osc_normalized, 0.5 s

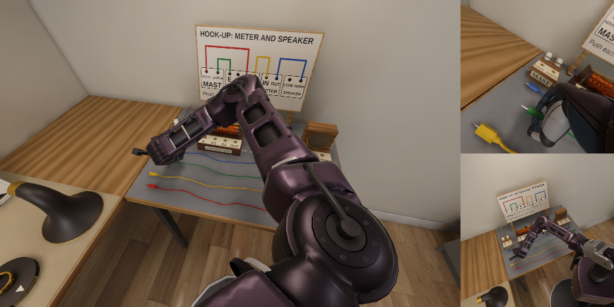R 562 -203 25, 19 18 -97, 56 -83 -5, 3, tips 14 28 90, 16 48 91, 5 38 52, -8 35 48, -18 34 43. Base. Head -46 49. Camera 106 -58 558, 46 -47 -75, -72 -70 0

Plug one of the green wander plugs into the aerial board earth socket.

[0.047, -0.066, 0.262, -0.246, 0.260, 0.414, 1.00, 0.000, 0.000, 0.000, 0.000, 0.000, 0.000, 0.000, 0.000, 0.000, 0.000, 0.000, 0.000, 0.000, 0.000, 0.000, 0.000, 0.000, 0.000, 0.000, 0.000]
